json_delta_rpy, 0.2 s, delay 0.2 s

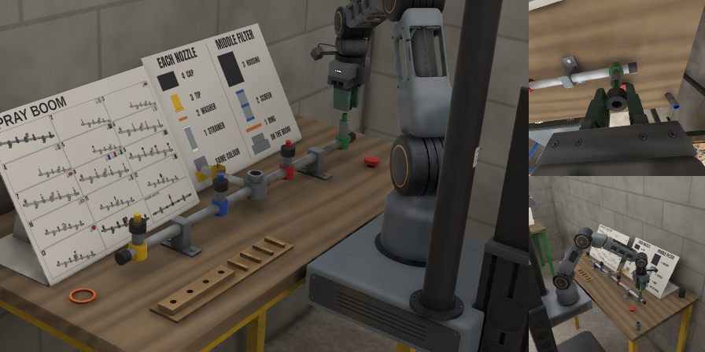R 417 -312 140, -1 0 -100, 0 -100 0, 29. Base. Camera -529 1365 798, 52 -75 -41, -81 -59 5

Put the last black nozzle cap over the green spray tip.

{"arm": {"position": {"x": 1.0, "y": 0.4, "z": -10.3}, "grip": 0.00}}
